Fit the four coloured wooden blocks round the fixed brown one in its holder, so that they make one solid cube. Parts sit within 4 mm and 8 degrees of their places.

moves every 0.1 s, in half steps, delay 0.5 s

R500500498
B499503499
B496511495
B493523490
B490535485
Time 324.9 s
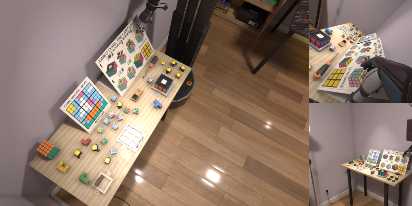C565 R507753490500600500438500422081t513490603i518589604m503590605r489590602l476588586e540712572

B487544482
B484552479
R502500498 B482558476
B482562474
B481565472
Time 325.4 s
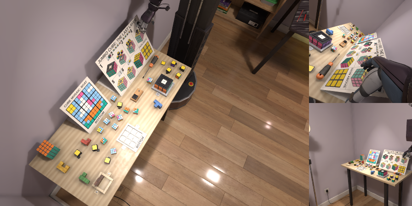C565 R513753489500600500436500424081t513490603i518589604m503590605r489590602l476588586e551712570

B481564473
B482560475
B483556477
B485550479
B488540483
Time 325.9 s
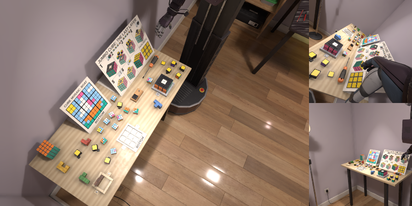C565 R542753481500600500429500430081t513490603i518589604m503590605r489590602l476588586e586712558

B491531487
B494519492
B498508496
B501506492
B505515481
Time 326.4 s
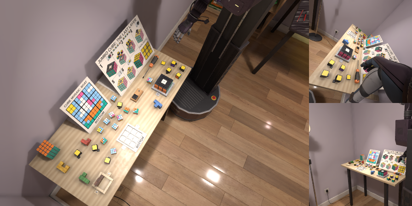C565 R567753471500600500423500436081t513490603i518589604m503590605r489590602l476588586e616712546

B509527466
B513538453
B517547442
B520555434
B521558429
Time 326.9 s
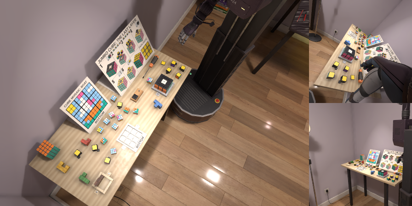C565 R570753470500600499421500439081t513490603i518589604m503590605r489590602l476588586e624712541

B523560424
B523560424
B522558426
B520553433
B518548440
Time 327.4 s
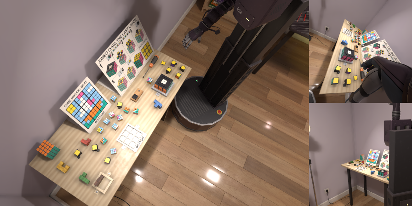C565 R578753457500600500410500457081t513490603i518589604m503590605r489590602l476588586e645713516

B514540451
B510529463
B506519476
B503508490
B503504499
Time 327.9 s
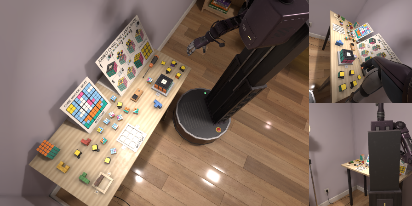C565 R583753443500600500402500482081t513490603i518589604m503590605r489590602l476588586e662712483

B506507501
B511514500
B516520500
B520526500
B524532500
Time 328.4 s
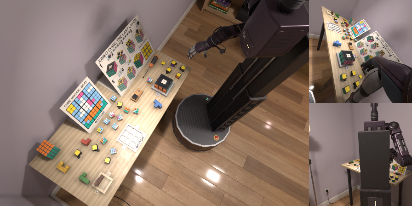C565 R583753438500600500401500490081t513490603i518589604m503590605r489590602l476588586e665712472

B529536500
B533540501
B535544501
B538549500
B541552500
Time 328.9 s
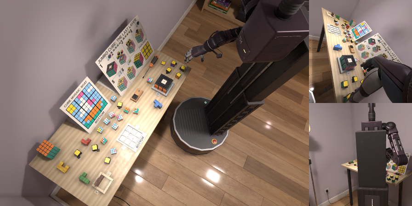C565 R575753426500600500401500490081t513490603i518589604m503590605r489590602l476588586e658713459

B542554500
B543555501
B545557500
B546558500
B546557500
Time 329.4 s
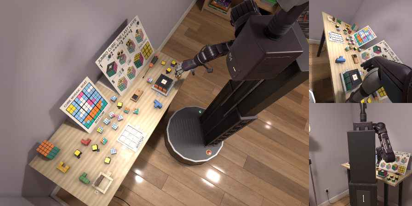C565 R559753400500600500401500490081t513490603i518589604m503590605r489590602l476588586e641712434

B545557501
B544555501
B543554500
B541552500
B538549500
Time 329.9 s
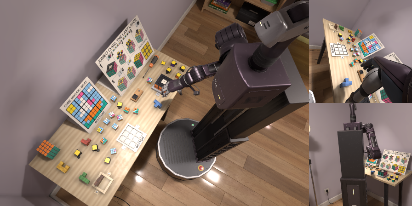C565 R538753367500600500401500489081t513490603i518589604m503590605r489590602l476588586e620712401

B535544501
B533541500
B529536500
B525532500
B521526501
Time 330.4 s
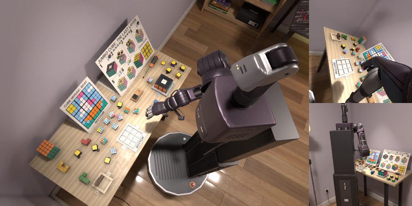C565 R518753337500600500401500489081t513490603i518589604m503590605r489590602l476588586e601712371

B516520500
B512515500
B507510500
hold
hold
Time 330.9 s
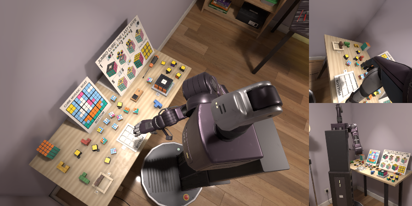C565 R505753316500600500401500489081t513490603i518589604m503590605r489590602l476588586e588712351

hold
hold
hold
hold
hold
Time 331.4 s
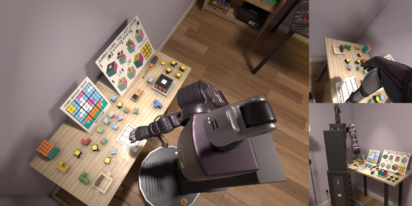C565 R503753312500600500401500489081t513490603i518589604m503590605r489590602l476588586e585712346

hold
hold
hold
Ri501500500r500491501l500498501
Rm501500500r500464495l502480506
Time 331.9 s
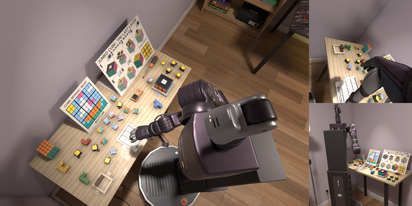C565 R503753312500600500401500489081t513490603i518589604m503590605r489590602l476588586e585712346

Ri502500500m502500500r502446473l505455497
Rr502456456l506448474
Rr502478462l504466460
hold
Rr500500495l500499487
Rt500501500i500499500m500499500r500501495l500501495
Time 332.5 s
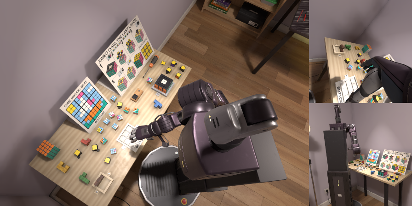C565 R503753312500600500401500489081t513490603i519589604m504590605r489567602l477576590e585712346

R490496498500496500500t500512501i500485501m500488500r500501496
R476490499500492500500
R448480503500482500500t500514501i500487500m500488500
R420470506500472500500t500512500i500489500m500488500
R400464508500466500500t500513500i500488500m500488500
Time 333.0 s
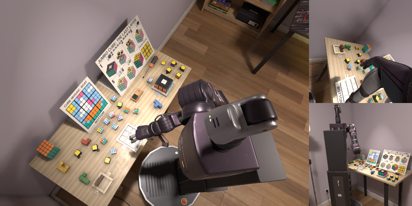C565 R503753312500600500401500489081t513489603i520589604m505590605r491533559l482532553e585712346

R392460507500462500500t500512500i500490500m500488500
R392456507500460500500t500505500i500495500m500495500e340476584
R394454507500460500500t500503500i500497500m500495500e338444594
R392456511500462500500t500499500i500499500m500499500e348426580
R390456511500462500500t501512498i500493499m500493498r500500499l501500499e371434545
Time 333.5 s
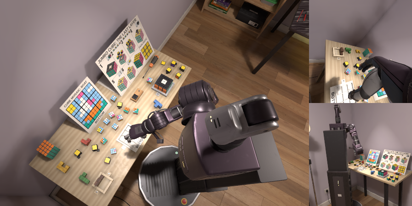C565 R491748313500600500403500474052t513507605i520570605m505572605r491534555l482533550e565718357

R392454509500462500500t500501500i500499500m500499500r501500500l501500500e388446515
R392454505498460500500t501515497i499493499m500492498r500500499l500500499e394446503
R394456505498462500500t499497501i500503501m500501501r500500501l500500501e398448492
R394456507498462500500i500503500e402444484
R404458506498464502500t499493501e410442480
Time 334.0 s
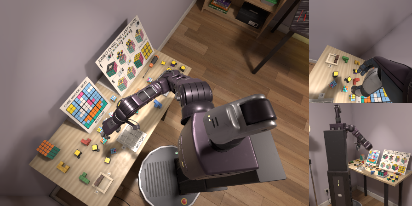C565 R463737316500600501418500443035t513515605i520561605m505563605r491534555l482533550e526706375

R418464506500470502500e424442480
R440472505500478502500e444456481
R462480503500486502500e462470483
R482490500e482484492
R496494500500498500500
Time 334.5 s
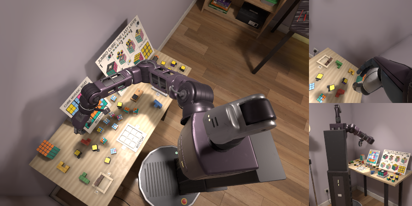C565 R435726319501600500443501418028t513520605i520560605m505560605r492534556l482533550e499692372

R502498498
hold
hold
hold
hold
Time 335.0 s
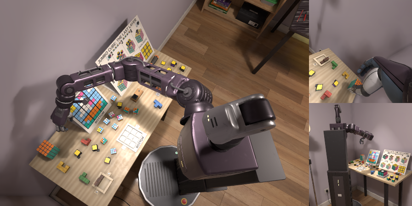C565 R423721320500600500455500411031t512518604i520561605m505561605r492534556l482533550e491685368

R504498496
hold
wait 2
R502500498
R502506498e502510502
R502516498e502520502
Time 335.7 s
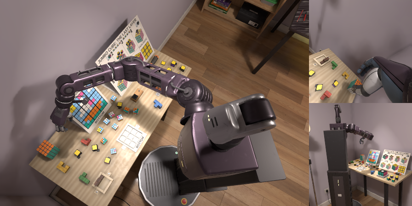C565 R423721320500600500455500411031t512518604i520561605m505561605r492534556l482533550e491685368

R502526498e500528502
R502532498e500534502
R502542498e502544500
R502548498e502548500
R502558498e502552498
R502554498e502550500
R502550498e502548500
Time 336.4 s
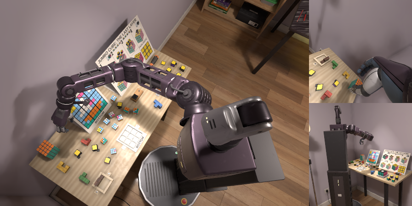C565 R423725320500600500455500411031t512518604i520561605m505561605r492534556l482533550e491690368

R502540498e500544502
R502544498e502544500
R502538498e500540502
R502540498e500542502
R502542498e500546502
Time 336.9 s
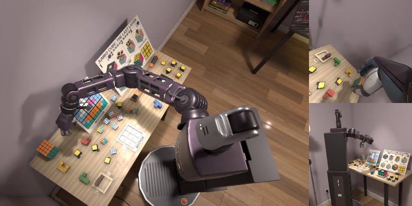C565 R423739320501600500455500411031t512518604i520561605m505561605r492534556l482533550e491703368

R502546498e502548500
R502546498e502546500
R502542498e502542500
R502540498e500540500
R502538498e500540502
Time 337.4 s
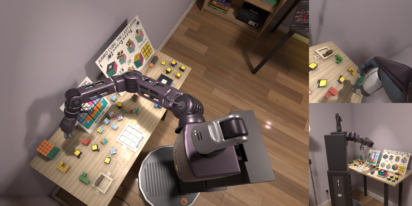C565 R423750320500600500455500411031t512518604i520561605m505561605r492534556l482533550e491714368

R502540498e500544502
R502542498e500546500
R502542498e500544500
R502542498e500542500
R502540498e500542500
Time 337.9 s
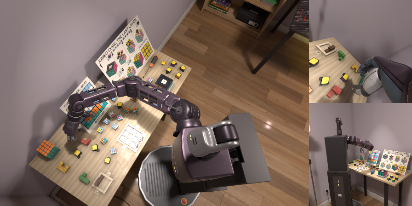C565 R423762320501600500455500411031t512518604i520561605m505561605r492534556l482533550e491726368

R502540498e500542502
R502542498e500544502
R502546498e500546500
R502544498e502544500
R502540498e500542500
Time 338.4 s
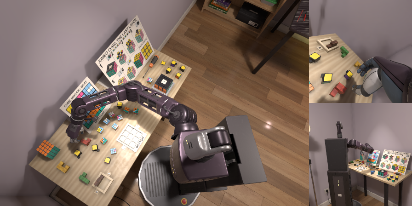C565 R423773320501600500455500411031t512518604i520561605m505561605r492534556l482533550e491737368

R502534498e500540502
R502530498e498540502
R500522500e500530502
R500514500e500518500
R502504498
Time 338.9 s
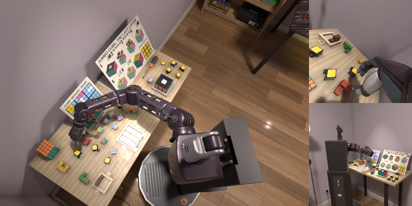C565 R423785320501600500455500411031t512518604i520561605m505561605r492534556l482533550e491749368

hold
hold
hold
R500510500
R500520500502500502500
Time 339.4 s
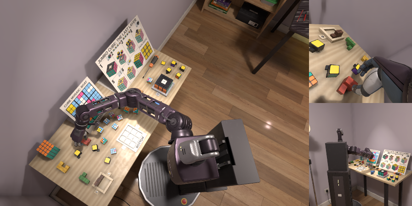C565 R423791320501600500455500411031t512518604i520561605m505561605r492534556l482533550e491755368

R500534500
R500542500t500506500i500495500m500494500
R500536498t500512500i500489500m500488500
R502524498t500512500i500489500m500488500
Rt500505500i500494500m500494500
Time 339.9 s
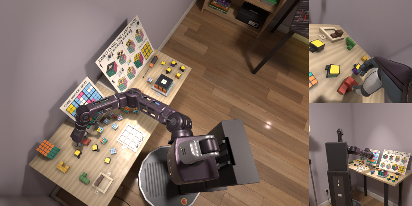C565 R423792320500600500455500411031t512518604i520561605m505561605r492534556l482533550e491756368

Rt501503499i500499500m500498499
Rt502510497i499497499m500495497r500500498l500500498
Rt502517494i499494498m500492496
Rt502519494i499492497m499491496r500500497
Rt502519494i499491497m499490496l501500498
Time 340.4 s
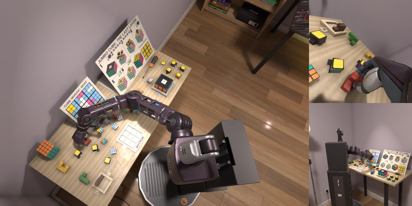C565 R423800320500600500455500411016t512524605i520553606m505553606r492534556l482533550e492759367

R500498498r500500498
R500486498r500500498l501500498
R502470496r500500498l500500498
R504452492500502500500
R508444482500508500500r500500498l500500498
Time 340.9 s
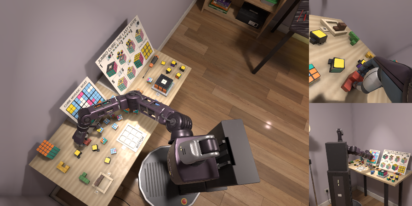C565 R423800320500600500455500411014t513526604i520553605m505552606r492534553l482533548e492759367

R517452460500518500500
R525466441500526500500
R530482425500532500500r500501498l500501499
R532496417500536500500
R532508421500536500500
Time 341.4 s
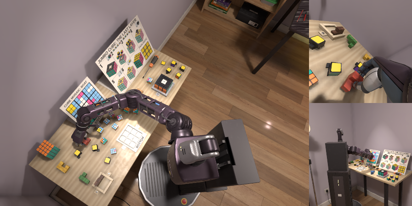C565 R423792318500600500453500412014t513526605i520553605m505552606r492534551l482533545e491756368

R530520431500532500500e493518476
R521534448500524500500t501518494r500501499l500501499e494512484
R515544462500516502500e500516484
R508540480500508500500
R504528492
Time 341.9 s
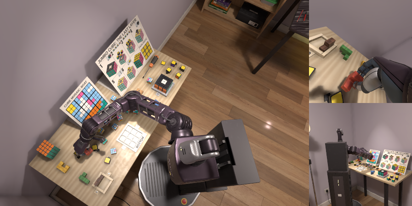C565 R430788300500600501431501428014t513526605i520553605m505552606r492534548l482534544e490759364

R502516498
hold
hold
R502498500
hold
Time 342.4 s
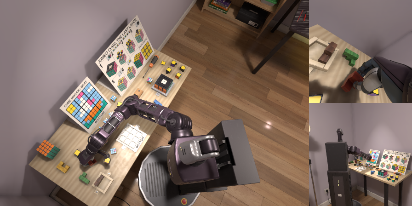C565 R433797292500600501422501437014t512526605i520553605m505552606r492535547l482535543e490763361

R502504500500500502500
R502508498
R502510498500502502500
hold
R502502500500500502500
R500500500
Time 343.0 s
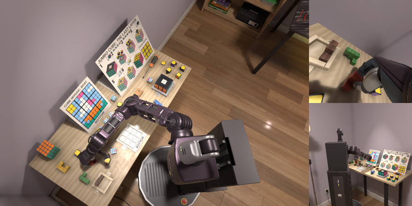C565 R433798293499600501422500437014t512526605i520553605m505552606r492535547l482535543e491763361

hold
Rt501516495i499492498m500491497r499501499
Rt500507498i500497499m500496498r500501500
Rt500499500i500501500m500501500r500499500
Rt500497500i500503500m499503500r500499500
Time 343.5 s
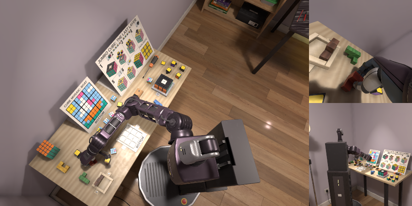C565 R434800293498600501422499438014t512526605i520553605m505552606r492535547l482535543e491764361

Rt500496500i500505500m500505500
Rt500494500i500506500m500507500r500500503l500498502
Rt500496500i500504500m500505499r500499503l500499502
Rm500502499r500499506l500498505
R502498498l500500503
